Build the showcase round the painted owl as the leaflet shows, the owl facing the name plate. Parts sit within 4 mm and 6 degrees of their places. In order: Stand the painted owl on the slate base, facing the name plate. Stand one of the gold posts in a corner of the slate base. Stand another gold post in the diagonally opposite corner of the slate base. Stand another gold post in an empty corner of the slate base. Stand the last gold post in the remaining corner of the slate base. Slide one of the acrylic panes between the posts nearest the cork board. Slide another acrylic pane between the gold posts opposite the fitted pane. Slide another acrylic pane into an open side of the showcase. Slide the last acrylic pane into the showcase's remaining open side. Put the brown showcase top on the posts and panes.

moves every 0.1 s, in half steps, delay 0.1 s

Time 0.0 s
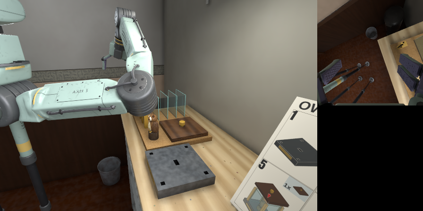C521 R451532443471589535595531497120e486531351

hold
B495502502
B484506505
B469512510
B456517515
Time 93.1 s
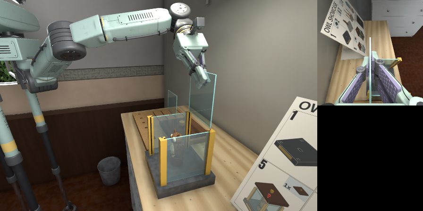C521 R529523356520568430404500473002e429498385

R500512500
R500510500
hold
hold
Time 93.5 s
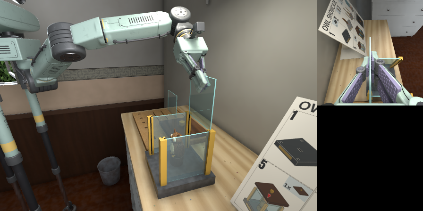C521 R529525356520568430404500473002e429499384

R500500500
R500512500
R500526500
R500548500
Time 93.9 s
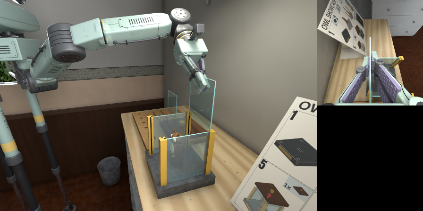C521 R529527356520568430404500473002e429499384

R500566500
R500576500
R500578500
R500576500
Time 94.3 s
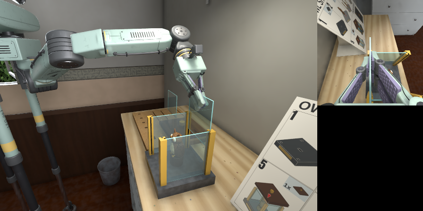C521 R529541356520568429404500473002e429504380

R500574500
R500562500
R501548502
R500532500
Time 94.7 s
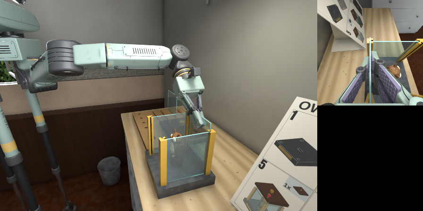C521 R529555356520568429404500473002e429510377

R500524500
R500514500
hold
hold
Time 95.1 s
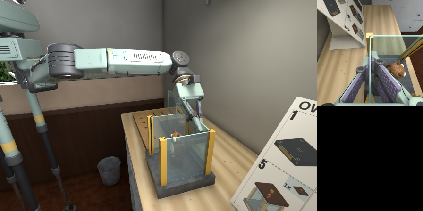C521 R529559356520568430404500473002e430513377

R500502500500500500520
hold
hold
hold
hold
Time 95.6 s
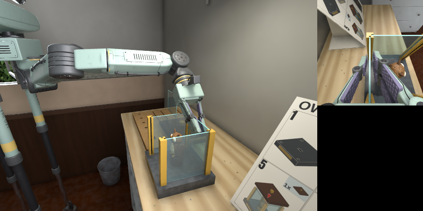C521 R529559356520568430404500473018e429513376

hold
hold
hold
R500486500
R501468502
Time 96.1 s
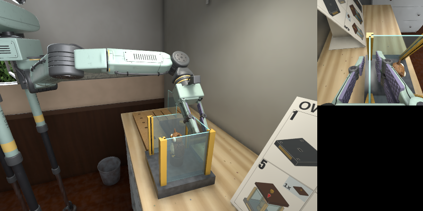C521 R529559356520568430404500473026e429513376

R497442516
R492426534
R489426562
R484438589
